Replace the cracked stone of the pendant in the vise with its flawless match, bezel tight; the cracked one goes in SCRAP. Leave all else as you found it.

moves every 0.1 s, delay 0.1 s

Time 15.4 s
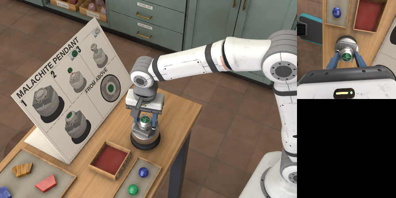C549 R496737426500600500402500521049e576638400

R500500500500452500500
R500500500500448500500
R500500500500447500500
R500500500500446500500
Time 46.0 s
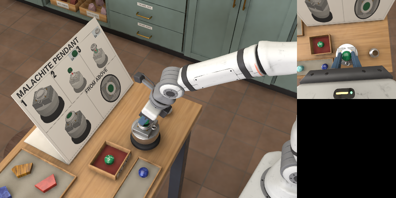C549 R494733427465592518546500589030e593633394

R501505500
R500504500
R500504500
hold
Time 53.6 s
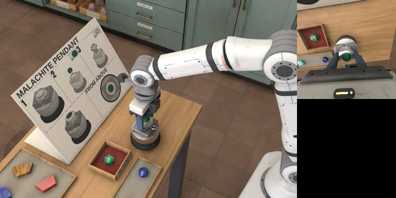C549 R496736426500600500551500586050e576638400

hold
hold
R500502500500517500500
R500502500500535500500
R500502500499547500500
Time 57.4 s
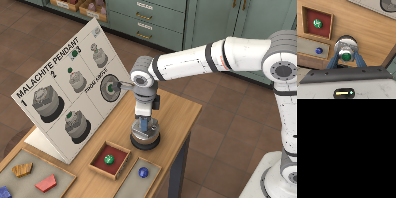C549 R496737426500600500511500599050e576638400

hold
hold
hold
hold
R500499500500491500500
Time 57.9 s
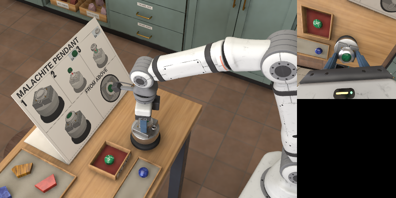C549 R496738426500600500511500599060e576639400

R500499500500476500500
R500500500500462500500
R500500500500452500500
R500500500500447500500
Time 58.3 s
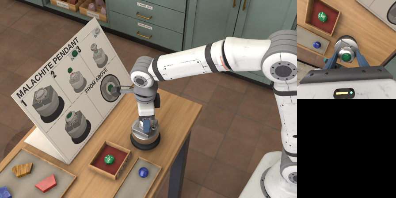C549 R496738426500600500481500598060e576638400

R500500500500446500500
R501500500500446500500
R500500500500446500500
R500499500500446500500
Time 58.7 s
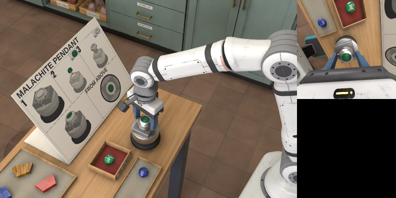C549 R496738426500600500418500557060e576638400

R500499500500446500500
R500500500500446500500
R500500500500446500500
R500500500501446499500
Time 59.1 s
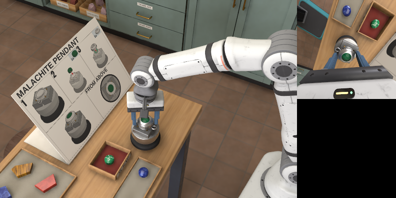C549 R496737426500600500401499484060e576638400

R500499500501446499500
R500500500500446500500
R501500500500446500500
R501500500500446500500
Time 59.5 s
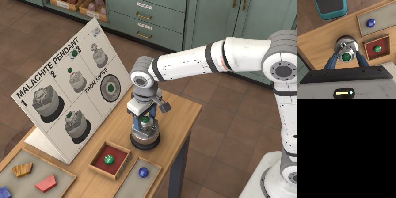C549 R495737426500600500441500419060e576638400

R500499500500445499500
R500500500500445499500
R500500500500446500500
R500500500500446500500
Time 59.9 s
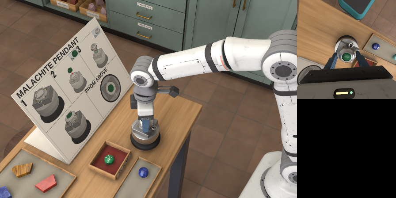C549 R496737426500600500515500401060e576638400

R500499500500446500500
R500500500500449500500
R500499500500454500500
R500500500501467500500
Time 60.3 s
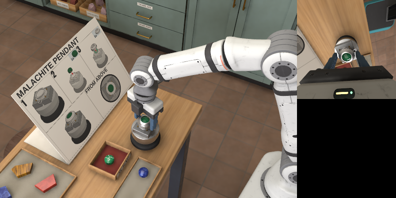C549 R496737426500600500579500439060e576638400

R500500500501483500500
hold
hold
hold
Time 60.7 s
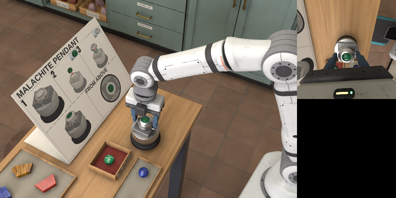C549 R496737426500600500594500466060e576638400

R500500500500501500460
R500500500500500500460
R500500500500500500460
R500500500500500500460
R500500500500500500490
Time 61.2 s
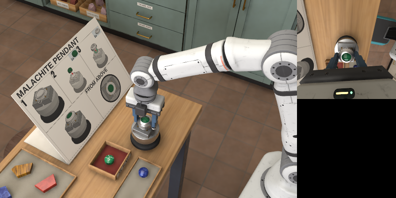C549 R496737426500600500594500466050e576638400

R500500500500500500490
R500500500500509500490
R500500500500524500500
R500500500500539500500
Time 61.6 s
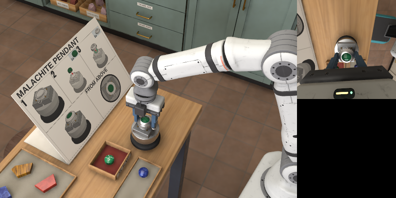C549 R496737426500600500591500458050e576638400

R500500500500548501500
R500500500500553501500
R500500500500554501500
R500500500500554501500
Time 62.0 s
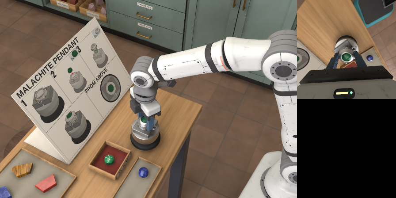C549 R496737426500600500543500409050e576638400

R500500500500554501500
R500500500500554501500
R500500500500554500500
R500500500500555500500
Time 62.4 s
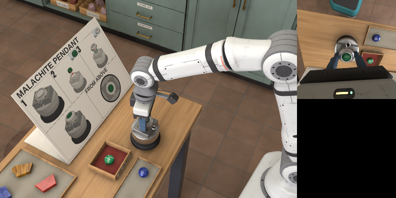C549 R496737426500600500467500405050e576638400

R500500500500555500500
R500500500500554500500
R500500500500554501500
R500500500500554501500
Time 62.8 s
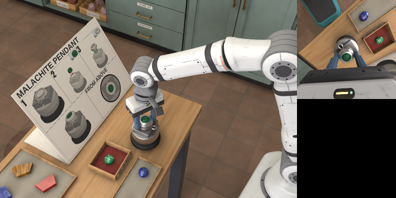C549 R496737426500600500415500447050e576638400

R500500500500554501500
R500500500500554501500
R500500500500555501500
R500500500500555501500
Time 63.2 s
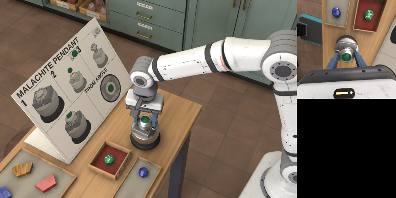C549 R496738426500600500402500522050e576638400

R500500500500554501500
R500500500500554501500
R500500500500554501500
R500500500501551501500
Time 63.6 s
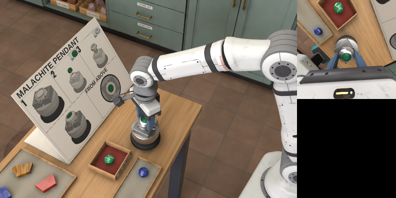C549 R496738426500600499454501589050e576639400

R500500500501546501500
R500500500501534500500
R500500500501517500500
hold
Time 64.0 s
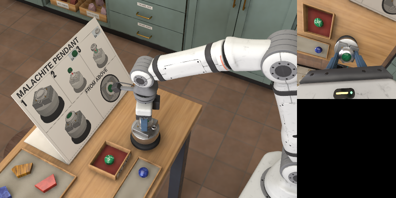C549 R496738426500600499510501600050e576638400

hold
R500500500501500500510
R500500500501500500509
hold
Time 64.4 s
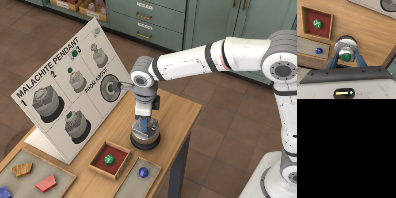C549 R496738426500600500511500599057e576638400

hold
R501500500500497500500
R500500500500484500500
R500499500500468500500
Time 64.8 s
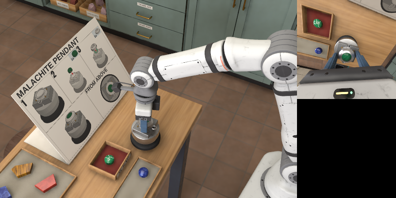C549 R496738426500600500508500600059e576638400

R500499500500455500500
R500500500500449500500
R500500500500447500500
R500500500500446500500
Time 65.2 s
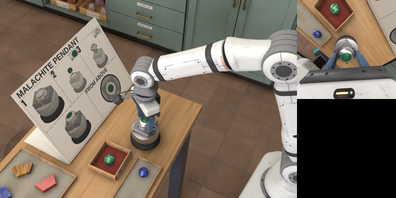C549 R496738426500600500446500584059e576638400

R501500500500446500500
R501500500500446500500
R500500500500446499500
R500500500500446499500
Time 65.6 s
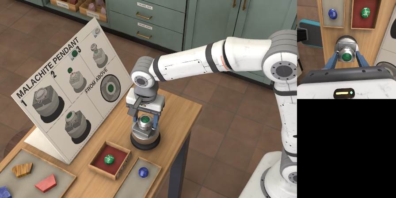C549 R496738426500600500403500522059e576638400

R500500500500446500500
R500499500500446500500
R500499500500446500500
R500500500500445500500
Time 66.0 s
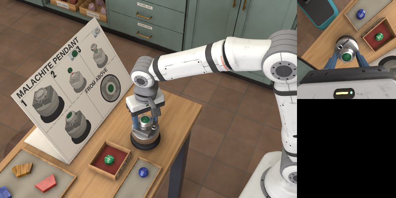C549 R496737426500600500415500448059e576638400

R500500500500445500500
R500500500501446500500
R500500500501446500500
R500500500500446499500
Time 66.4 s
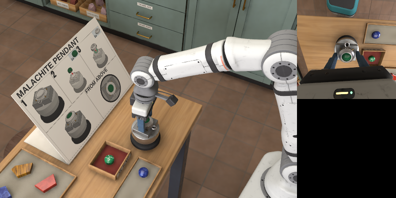C549 R496738426500600500476500403059e576638400

R500499500500446499500
R500500500500446500500
R501500500500446500500
R501500500500447500500
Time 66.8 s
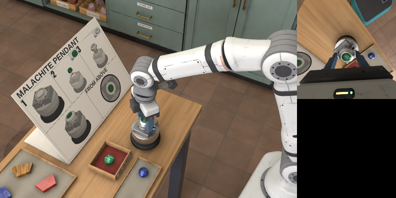C549 R496738426500600500551500414059e576638400

R500500500500451500500
R500500500500459500500
R500499500500475500500
hold
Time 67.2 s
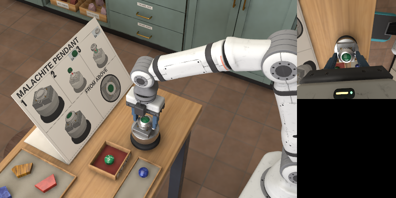C549 R496738426500600500591500458059e576638400

R500500500
hold
R500500500500500500460
R500500500500500500460
R500500500500500500460
